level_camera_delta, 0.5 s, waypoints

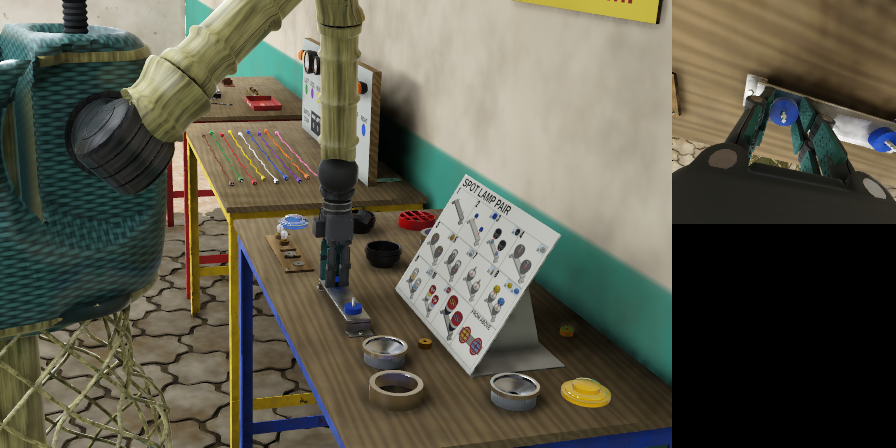R 17 700 1790, -1 100 1, 27 1 -96, 33. Base. Camera 751, 1 31 95, 100 -3 0

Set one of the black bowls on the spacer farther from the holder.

R500494500500500500513 B500500500
